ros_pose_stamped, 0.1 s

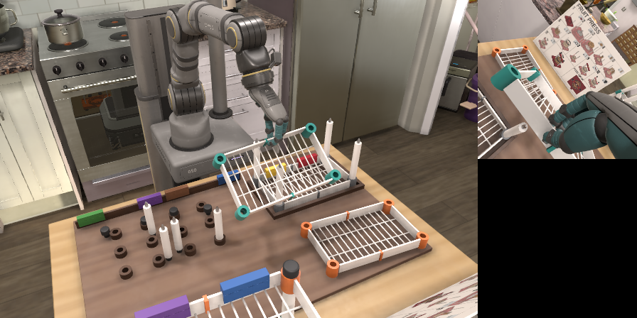R 527 39 226, -18 -4 -98, 98 12 -18, 0, tips 16 37 104, 23 47 106, 6 47 106. Base. Camera 1136 -308 663, -75 33 -57, 43 90 -3
pose: {position: {x: 0.5266, y: 0.0394, z: 0.2259}, orientation: {x: -0.659, y: -0.746, z: 0.074, w: 0.056}}
gripper: {position: 0.0000}
thumb: {thumb_x: 0.0157, thumb_y: 0.0367, thumb_z: 0.1043}
index: {index_x: 0.0228, index_y: 0.0473, index_z: 0.1061}
middle: {middle_x: 0.0056, middle_y: 0.0467, middle_z: 0.1056}
base: {forward: 0.0000, left: 0.0000, turn_left: 0.000}

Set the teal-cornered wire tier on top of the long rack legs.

pose: {position: {x: 0.5013, y: 0.0735, z: 0.2333}, orientation: {x: -0.666, y: -0.745, z: 0.033, w: 0.000}}
gripper: {position: 0.0003}
thumb: {thumb_x: 0.0223, thumb_y: 0.0630, thumb_z: 0.0901}
index: {index_x: 0.0159, index_y: 0.0293, index_z: 0.0979}
middle: {middle_x: 0.0038, middle_y: 0.0291, middle_z: 0.0937}
base: {forward: 0.0000, left: 0.0001, turn_left: 0.000}
